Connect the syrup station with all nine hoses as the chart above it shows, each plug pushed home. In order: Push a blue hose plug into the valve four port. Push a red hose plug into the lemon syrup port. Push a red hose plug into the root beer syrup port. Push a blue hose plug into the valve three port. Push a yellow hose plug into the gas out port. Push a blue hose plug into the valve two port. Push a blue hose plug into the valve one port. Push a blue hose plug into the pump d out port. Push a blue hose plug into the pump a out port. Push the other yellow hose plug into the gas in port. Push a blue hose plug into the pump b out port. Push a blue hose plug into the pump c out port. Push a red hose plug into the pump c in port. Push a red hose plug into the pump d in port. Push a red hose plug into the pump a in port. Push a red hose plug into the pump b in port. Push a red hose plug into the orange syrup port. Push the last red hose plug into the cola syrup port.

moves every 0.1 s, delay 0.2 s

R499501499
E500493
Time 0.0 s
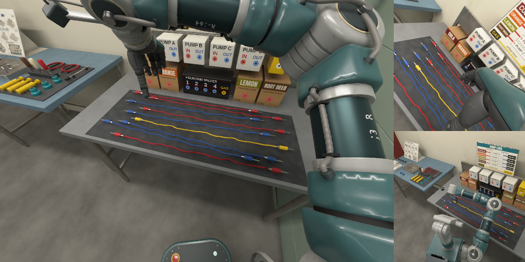C549 R467551341500600499490501600096t515488623i521606624m504606625r487607622l472604602e552518312 E495549

E499477
E498465
E498468
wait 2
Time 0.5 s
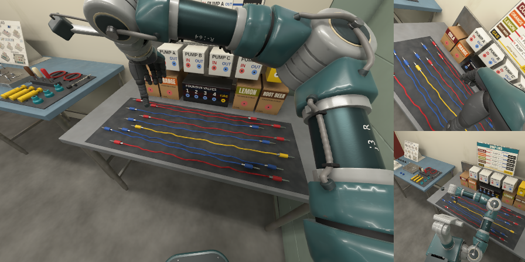C544 R466554340500600499490501599096t515488623i521606624m504606625r487607622l472604602e551520311 E494544

hold
hold
hold
hold
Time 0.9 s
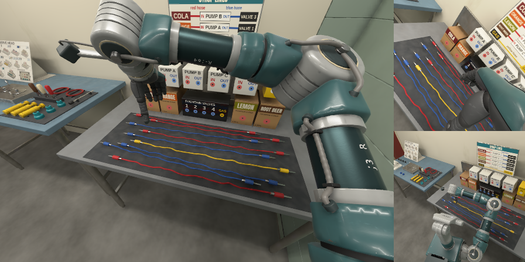C541 R466555339500600499489501599096t515488623i521606624m504606625r487607622l472604602e551521311 E494541

hold
R500497499e500496500
R500491499e500491500
R499487498e500486500
R499489498e500488500
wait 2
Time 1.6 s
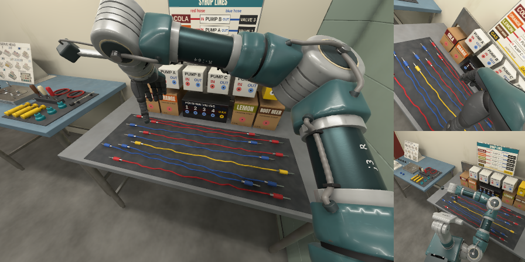C541 R466554339500600499489501599096t515488623i521606624m504606625r487607622l472604602e551521311 E494541

hold
hold
B500501500
B501506497
B504514492
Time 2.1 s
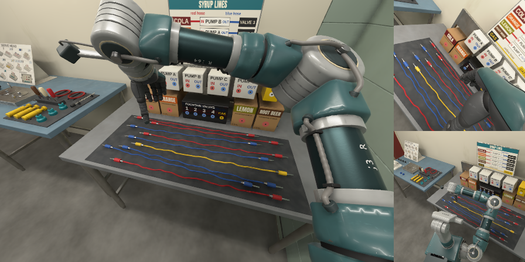C541 R466555339500600499489501599096t515488623i521606624m504606625r487607622l472604602e551521311 E494541

B507524486
B510534482
B512543478
B514550473
